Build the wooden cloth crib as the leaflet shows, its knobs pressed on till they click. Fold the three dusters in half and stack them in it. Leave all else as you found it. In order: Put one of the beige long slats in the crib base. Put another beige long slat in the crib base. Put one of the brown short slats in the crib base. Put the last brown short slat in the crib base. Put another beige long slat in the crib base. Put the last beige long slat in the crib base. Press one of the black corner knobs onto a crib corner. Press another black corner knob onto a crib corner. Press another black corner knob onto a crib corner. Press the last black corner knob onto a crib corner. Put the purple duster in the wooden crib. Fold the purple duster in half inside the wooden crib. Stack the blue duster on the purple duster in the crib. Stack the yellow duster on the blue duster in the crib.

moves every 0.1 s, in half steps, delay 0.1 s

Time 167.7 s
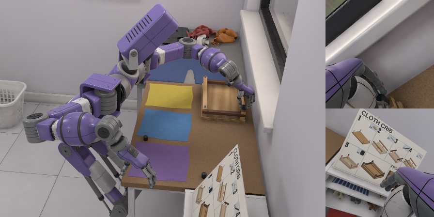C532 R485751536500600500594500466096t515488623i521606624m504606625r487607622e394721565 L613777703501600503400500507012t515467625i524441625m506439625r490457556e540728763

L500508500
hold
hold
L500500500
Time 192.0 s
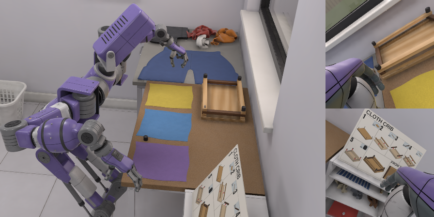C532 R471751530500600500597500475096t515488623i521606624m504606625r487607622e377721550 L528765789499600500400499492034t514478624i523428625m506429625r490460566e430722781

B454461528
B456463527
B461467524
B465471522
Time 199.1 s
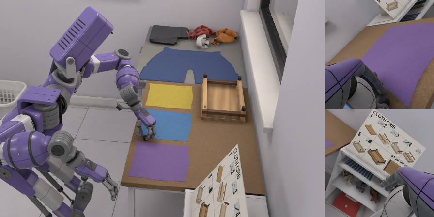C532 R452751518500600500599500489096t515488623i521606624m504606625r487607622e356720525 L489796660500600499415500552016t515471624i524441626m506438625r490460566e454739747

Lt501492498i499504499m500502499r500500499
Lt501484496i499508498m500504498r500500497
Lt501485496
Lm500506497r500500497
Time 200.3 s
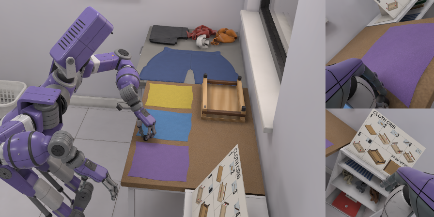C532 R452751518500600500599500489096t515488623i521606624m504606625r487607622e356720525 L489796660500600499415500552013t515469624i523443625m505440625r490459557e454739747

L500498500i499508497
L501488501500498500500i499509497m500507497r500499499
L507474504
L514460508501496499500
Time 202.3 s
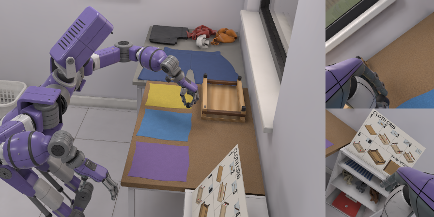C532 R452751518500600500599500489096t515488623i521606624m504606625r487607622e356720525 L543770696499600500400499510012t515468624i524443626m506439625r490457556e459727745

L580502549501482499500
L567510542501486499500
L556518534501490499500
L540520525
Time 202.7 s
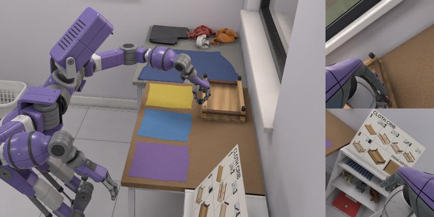C532 R452751518500600500599500489096t515488623i521606624m504606625r487607622e356721525 L558771705500600500400500499012t515468624i524443626m506439625r490457556e465727738

L530516518501496499500
L517508508
L506502503
hold
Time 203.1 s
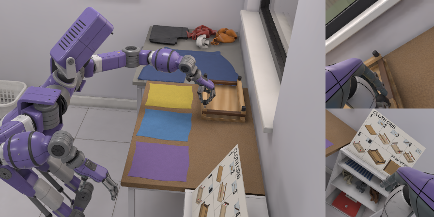C532 R452751518500600500599500489096t515488623i521606624m504606625r487607622e356721525 L564774708500600501400500497012t515468624i524443626m506439625r490457556e469728734

hold
L501504501499500499500
L504506501
L503508503497500500500
L503508500i497510496m500509496
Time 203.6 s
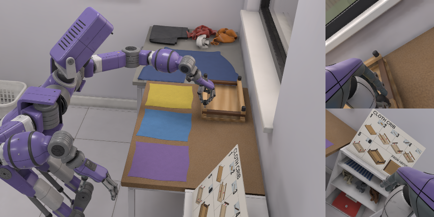C532 R452751518500600500599500489096t515488623i521606624m504606625r487607622e356721525 L564775709501600500400501496012t515468624i524443626m506439625r490457556e469729734

hold
L500504500
L500504500
L500506500
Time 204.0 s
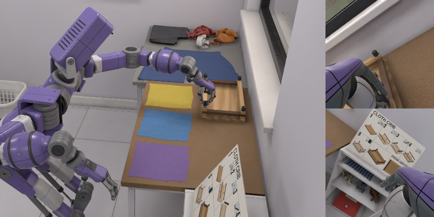C532 R452751518500600500599500489096t515488623i521606624m504606625r487607622e356721525 L564776709500600499400500497012t515468624i524443626m506439625r490457556e469729734

L500506500
L500506500
L500508500
L500508500
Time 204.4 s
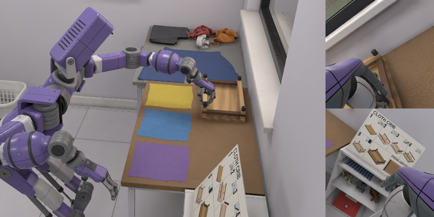C532 R452751518500600500599500489096t515488623i521606624m504606625r487607622e356721525 L564777709500600499400500497012t515468624i524443626m506439625r490457556e469730734

L500508500
L500508500
hold
hold
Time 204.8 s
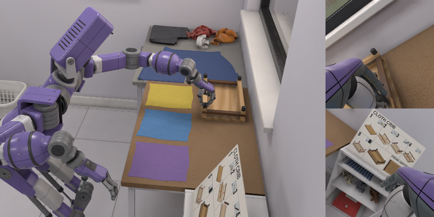C532 R452751518500600500599500489096t515488623i521606624m504606625r487607622e356721525 L564779709500600499400500497012t515468624i524443626m506439625r490457556e469731733

hold
Lt504471488i497515494m499514493r500500501
Lt506458477i496522489m499521488
L500502500i496523489
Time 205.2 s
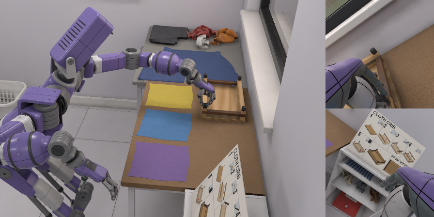C532 R452751518500600500599500489096t515488623i521606624m504606625r487607622e356721525 L564779709500600499400500497011t515468624i523443625m505440625r490457556e469731733

Lt506457476i496524488m500522488r500500499
hold
L501504501
L500508500
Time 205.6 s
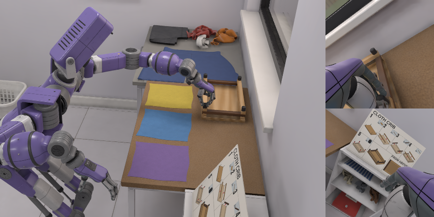C532 R451751518500600500599500489096t515488623i521606624m504606625r487607622e356721525 L564779709501600499400501497010t517467624i523443626m504441624r490457556e469731733

L500512500
L500516500
L500522500t503458477
L500526500
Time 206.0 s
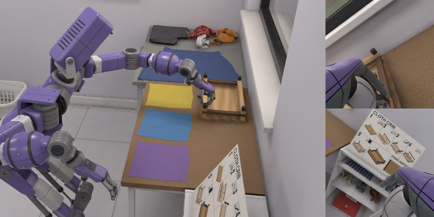C532 R451751518500600500599500489096t515488623i521606624m504606625r487607622e356721525 L564779709501600499400501497010t517467624i523443626m504441624r490457556e469731734

L499530501
L499534501t504457476m501520490
L500536500
hold
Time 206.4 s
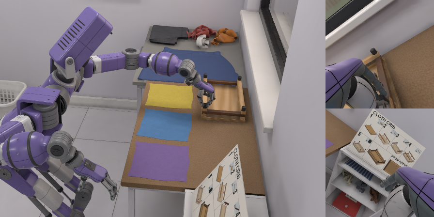C532 R451751518500600500599500489096t515488623i521606624m504606625r487607622e356721525 L564779708502600499400502497009t517467624i523444625m504442624r490457556e469731734

hold
hold
L500528503
L500522503
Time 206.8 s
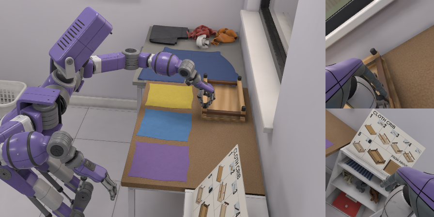C532 R451751518500600500599500489096t515488623i521606624m504606625r487607622e356721525 L564779708502600499400502497009t517467624i523444625m503442624r490457556e469732734

L500516503
L501508501e501492499
L501504501
L501500501
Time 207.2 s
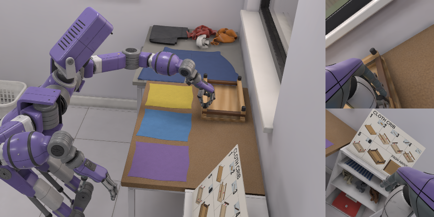C532 R451751518500600500599500489096t515488623i521606624m504606625r487607622e356721525 L564779708501600499400501497009t517467624i523444625m503442624r490457556e469731733

L501496501
L501492501
hold
L501492501500500500500
hold
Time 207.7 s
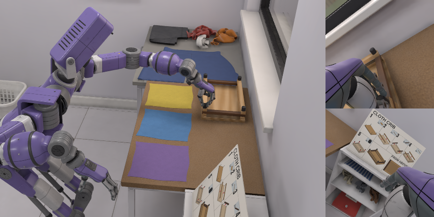C532 R452751518500600500599500489096t515488623i521606624m504606625r487607622e356721525 L564779708500600499400500497009t517467624i523444625m503442625r490457556e469730733

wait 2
Rr500499500 Lt504458476m502520488
Ri501500500m501500500r500480501
Ri502500500m502500500r501448487
Rr502436457
Ri502500500r502456447
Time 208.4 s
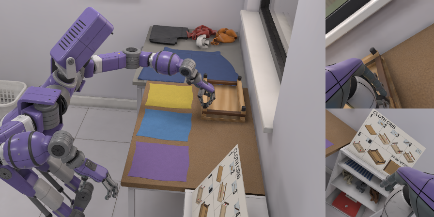C532 R452751518500600500599500489096t515488623i522605624m505606625r488570618e356721525 L564779709500600499400500497009t518467624i523444625m504442625r490457556e469730733

Rr502484459
Rr501498485
Rr500500494
Rr500500497 L500494500
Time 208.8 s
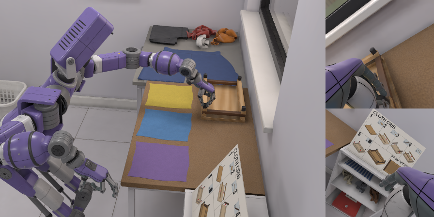C532 R452751518500600500599500489096t515488623i524605624m506606625r490540569e356721525 L564779709500600499400500497009t518467624i523444625m504442625r490457556e469730733

L500496500
L500498500t502467485i497518492m501516491
Lt500488497i499506498m501506498
Lt500501500i500499500m500499500
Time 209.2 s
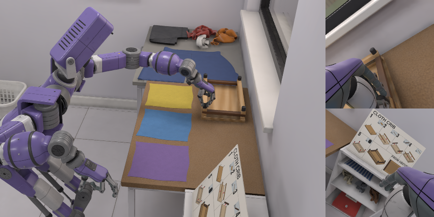C532 R452751518500600500599500489096t515488623i524605624m506606625r490540566e356721525 L564779708500600499400500497010t518467624i522443626m504442625r490457556e469730733

hold
L500500500t500501499i500498500m499498500
Lt500501499i500498500m500497500
Lt499504499i500493499m500494500r500501502
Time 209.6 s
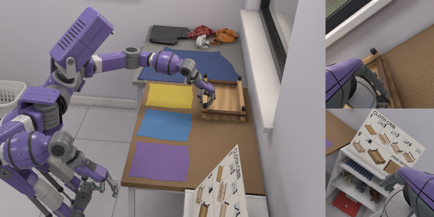C532 R452751518500600500599500489096t515488623i524605624m506606625r490540566e356721525 L564779709500600499400500497015t518471624i523441626m504440625r490457556e469730733

Lt498509500i500488499m501488500r500501505
Lt498508500m502491500r500501505
Lt498504500i501493500r500501505
Lt499500500r500501505
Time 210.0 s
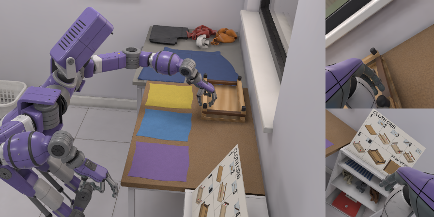C532 R452751518500600500599500489096t515488623i524605624m506606625r490540566e356721525 L564779709500600499400500497034t516478624i523430625m505429625r490459560e469730733

L500492500r500501505
L500484500
L500470500
L500466500
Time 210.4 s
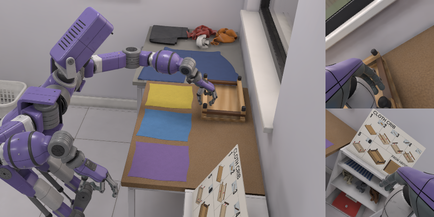C532 R452751518500600500599500489096t515488623i524605624m506606625r490540566e356721525 L564777709500600499400500497034t516478624i524429625m506429625r490460565e469729733

L500472500
hold
Lt499500500
hold
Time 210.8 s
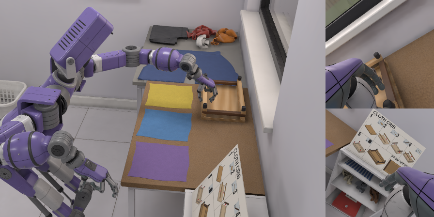C532 R452751518500600500599500489096t515488623i524605624m506606625r490540566e356721525 L564772709500600499400500497034t515478624i524429625m506429625r490460566e469727733

R501500501t500503501i500494501m500497500 L499500499t499504500i500496500m501496500
R507504510t500508501i500489501m500492500 L493496493t500508500i500492500m501492500
R513508521t500512501i500486501m500488500 L484490488500502500500
R522514535t500512501i500488500m500488500 L474486478
R529520545t500512500i500489500m500488500 L467484468501504501500
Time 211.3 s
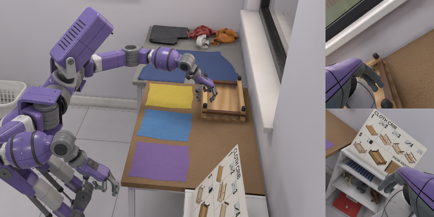C532 R453752521500600500599500489083t515497624i524593626m506597625r490540566e357721524 L562771707500600499400500497048t515484624i524422625m507421625r490460566e468727734

R539526557t500512500i500489500m500488500 L457492456501504501500
R545528568t500511500i500496500m500488500 L451504444500504500500
R550530575t500505500i500496500m501495500 L446514440500504500500
R550530575t500504500i500497500m501495500 L446516440e489502512
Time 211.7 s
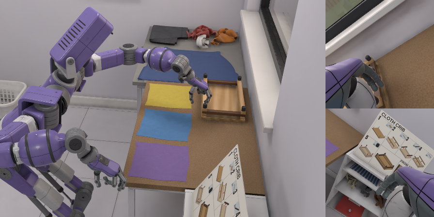C532 R462758533500600500599500489057t515511625i524582626m506582625r490540566e363719521 L553770697501600500400501500050t515486624i524421625m507421625r490460566e466727738

R550532573t500498500i500500499m501500500e576512476 L446516440500504503500e493500507
R550530573t500511499i500495499m500493499r500500498 L446516440499504501500e497502503
R550532575t500501500i500499500m500499500r500500499 L444518437500504500500e500506500
R548530574t500509499i500494500m499495499 L446516440500504500500e503504497
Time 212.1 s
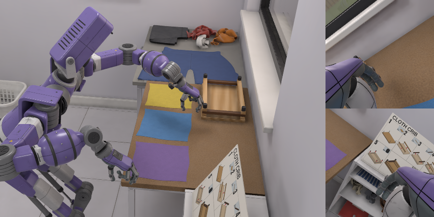C532 R472764548500600500599500489048t515515624i524579625m507578625r490540566e379721516 L542774685500600500400500502050t515486624i524421625m507421625r490460566e464728740

R548532574t500497500i500501500m500502500r500500501 L445518439
R550530573i500501500 L448516439499504501500
R551530574 L446516437499506501500
R551532574 L446518440
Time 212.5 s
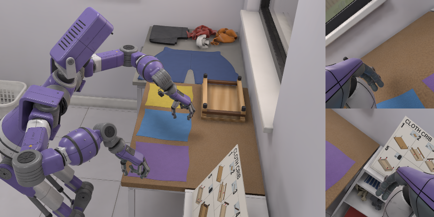C532 R482770563500600500599500489049t515515624i524578625m507579625r490540566e399725514 L531777672501600500400501505050t515486624i524421625m507421625r490460566e465729738

R551532577 L444518437501504501500
R550532575 L445518439501504501500e518506476
R550532575 L445518439500504500500e519506471
R548534571 L448520442500504500500
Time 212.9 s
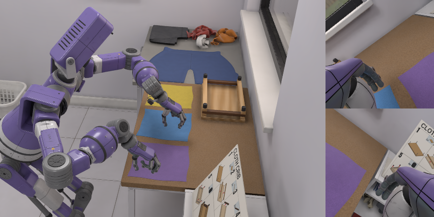C532 R492777578500600500599500489050t515514624i524579625m507579625r490540566e420731519 L520780660500600500400500508050t515486624i524421625m507421625r490460566e468731734

R542544566e574526541 L454532444
R537550557e560526538 L464542451
R528554543e543530533 L474546461500502500500
R519554532e529530525 L481546471
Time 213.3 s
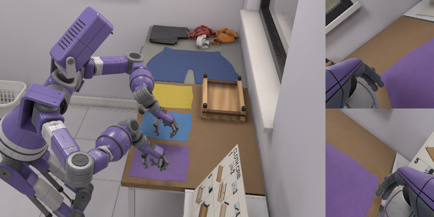C532 R500786591500600500599500489050t515514624i524579625m507579625r490540566e436737527 L511787649500600501400500510050t515486624i524421625m507421625r490460566e472735727

R513544521 L487538479
R510530513 L493528487
R504518507 L496514493
hold
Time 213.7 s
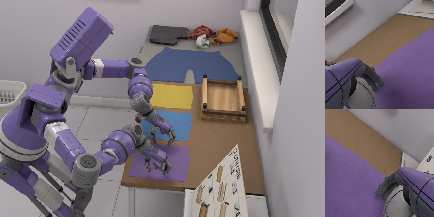C532 R503794595500600500599500489050t515514624i524579625m507579625r490540566e441742532 L509794645500600500401500510050t515486624i524421625m507421625r490460566e473740723

L500500500
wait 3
R501502499 L501502499
R501504499 L501506499
R503510500 L501510499
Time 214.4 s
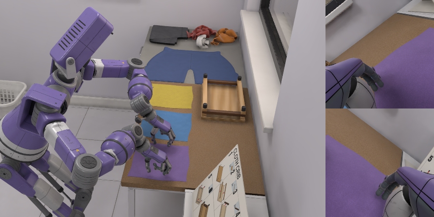C532 R503795596500600500599500489050t515514624i524579625m507579625r490540566e441742532 L509795645500600500401500510050t515486624i524421625m507421625r490460566e474740723

R501512501 L501512501499500501500
R501514501500498500500 L501514501
R501514499 L501514501
R501512499 L501512499
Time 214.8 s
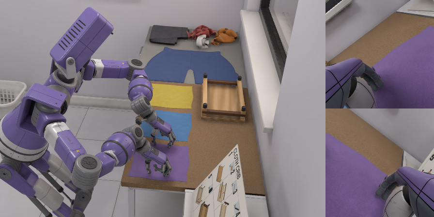C532 R504797596500600500599500490050t515514624i524579625m507579625r490540566e441743532 L509797645500600500401500510050t515486624i524421625m507421625r490460566e473741723

R501508499 L501508499
hold
Lm500499501
Rm500500501
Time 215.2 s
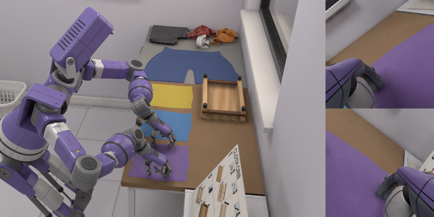C532 R504798595500600500600500490050t515514624i524579625m507579625r490540566e441744532 L509798645500600500401500510049t515486624i524421625m506422625r490460566e473742723

hold
R500504500 Lt500500501i500499501
R500504500501500499500 L500504500500500500500m500498501
R499506501m499501500 L500506500
Rt500501500 L500506500500500500500
R500506500500500500500 Li500499500
Rt501503500i500497500m500498500 Lt500497500i500504500m500502501
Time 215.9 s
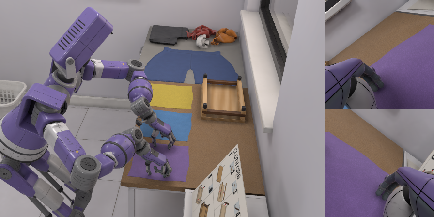C532 R504798596501600500600499490050t514514624i524579625m506579625r490540566e440744532 L509798645501600500401501510049t515485625i524421626m506421625r490460566e473742723

Rt501505500i500495500m501495500 Lt500495499i500506499m500505500
Lt500495500
Ri500495500m500495500 L499508501500500500500t500495500i500506500m500506500
R500506500t500501500i500496500m500495500 Lt500495500i500504500
Ri500496500m500495500 Li500504500m500505500
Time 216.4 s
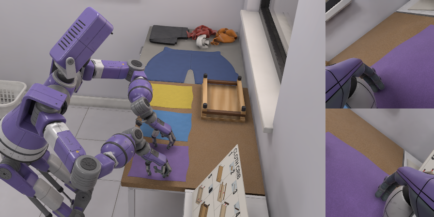C532 R504798595501600500600499490046t515514624i524574625m507576625r490540566e440744532 L509798645501600500401501510042t515483625i524427625m506424625r490460566e473742723

Ri500496500m500495500 Lt500495500i500505500m500506500
Ri500496500m500495500 Lm500501499
Ri500496500m500494500 Lt500499499i500504500
Ri500496500 L499508501i500505500
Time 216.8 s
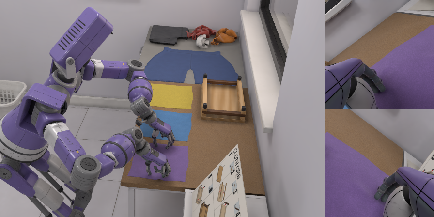C532 R504798595501600500599499490043t515513624i524569625m506573626r490540566e440744532 L510798645501600499401501510038t515482625i524433625m506426626r490460566e473742723

Ri500496500m500499499 Li500505500
Ri500496500 Li500505500
Ri500495500 Li500506500
Ri500495500 Li500507500
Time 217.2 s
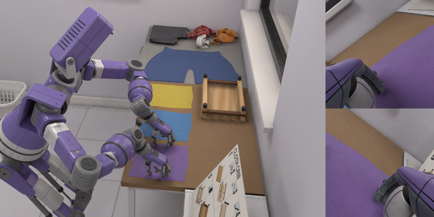C532 R504798596501600500600499490039t514514624i524564625m507572625r490540566e440744532 L510798645501600499401501510036t515482624i524436626m506426625r490460566e473742723

Ri500495500 Lt500496500i499504499m500501500
Ri500495500 Lt501487498i498508497m500506499r500500498
Ri500494500 Lt502479496i498512495m500510498r500500497
Ri500493499 Lt500500501i500503500m500500501r500500501
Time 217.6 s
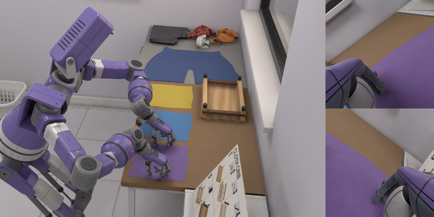C532 R504798595501600500599499490037t514514624i524560626m507572625r490540566e440744532 L510798645502600499401502510030t515478624i524438626m506427625r490460565e473742723

Rt501508500i499496499m500498500 Lt499502502i501498501m500502501
Rt501516498i498492497m500494499r500500498 Lt499504503m500502502
Rt502524495i497489495m499490497r500500497 Lt499499501
Rt503525495i498490496m499490497 Lt499498500m500504500
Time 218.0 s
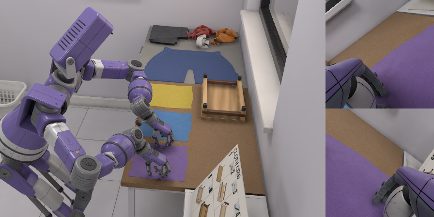C532 R504798596501600500599499490031t514517624i524556625m507570625r490540566e440744532 L509798645501600499401501510018t516470624i524442625m506432625r490460566e473743723

Rt502519496i499493498m499492498r500500497 Lt499496500i500499500m500501500
Rt501511497i499494499m500495499r500500497 Lt500495500
Rt500510497i499493498m500496499
Rt501511497i498492498m500496500r500500497 Lt500495500
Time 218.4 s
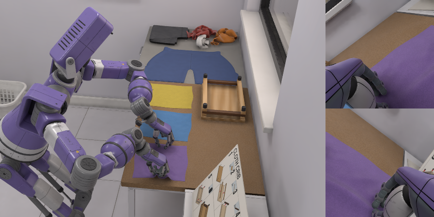C532 R504798596501600500600499490004t516535622i523548623m506559622r490540562e440744532 L509798645501600499401501510017t515469624i524440625m506432626r490460566e473742723

Rt501511497i498491498m500496500 Lt500494500
Rt501512497i497490497m500496500r500501497 Lt500496500
Rt502512496i497490495m500495499 Lt501490497i499505499m500505498r500500499
Rt502510497i497491496m500495499r500501498 Lt502482494i498510498m500510497r500500497
